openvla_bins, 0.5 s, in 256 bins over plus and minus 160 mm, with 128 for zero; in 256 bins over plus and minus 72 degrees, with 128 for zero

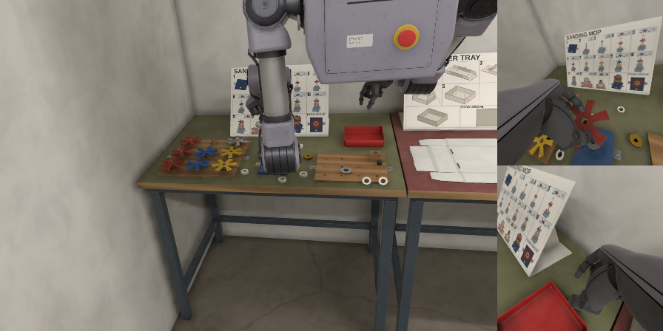R 471 -248 1605, -25 90 36, -22 -41 88, 18, tips 14 24 124, 23 70 125, 5 43 74, -11 40 66, -27 38 59. L 77 -169 1397, 41 73 54, 44 36 -82, 18, tips 14 -22 124, 22 -67 125, 5 -44 63, -12 -42 56, -28 -40 51. Base. Camera 1494, -10 -88 -47

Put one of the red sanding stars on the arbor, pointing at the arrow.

128 128 128 128 128 128 47 128 128 128 128 128 128 128 128 128 128 128 128 128 128 128 131 146 139 126 125 131 8 129 127 128 128 128 128 128 127 128 128 127 127 128 127 127 128 128 128
